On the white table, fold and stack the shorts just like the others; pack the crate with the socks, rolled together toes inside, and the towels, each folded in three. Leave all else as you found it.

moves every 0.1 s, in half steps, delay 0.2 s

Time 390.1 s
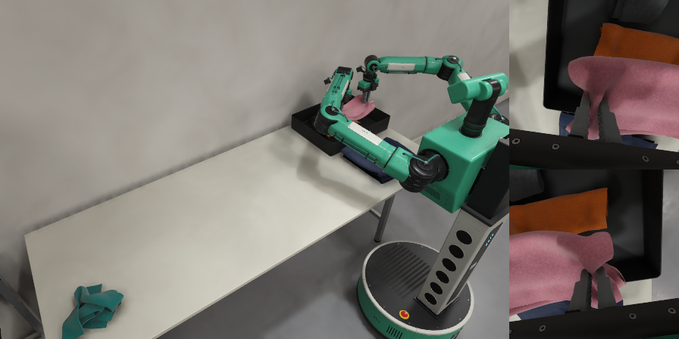C541 R637753677500600500582500557009e730702666 L597754648500600500582500557012e568706560

R508544504 L508544506
R508540504 L508542506
R510540505 L508540504
R510538503 L508538503
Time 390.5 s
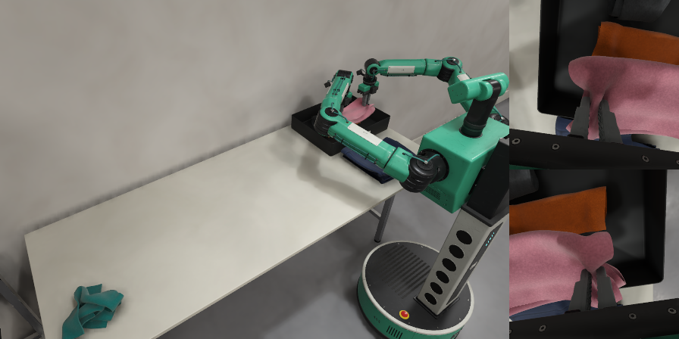C541 R638760679500600500582500557009e732706667 L598761650500600500582500557012e568710562

R508536503 L508538503
R506536502 L506538502e505520512
R506536502 L506536502e505516510
R506534500 L504536500e503518508
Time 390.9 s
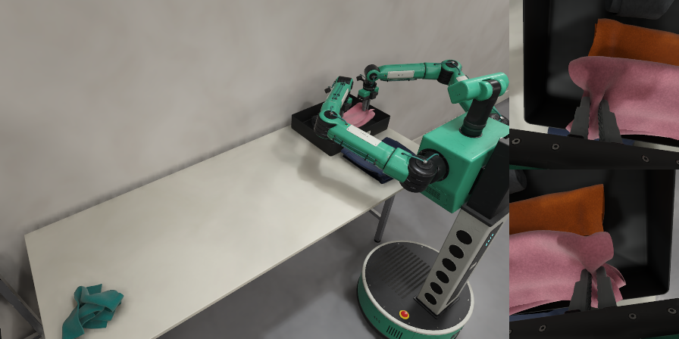C541 R640769680500600500582500557009e733710668 L600770651500600500582500557012e568714563

R504534498 L504534500e503520508
R502532498 L502532500
R502532498 L500532498
R502530498 L500532498
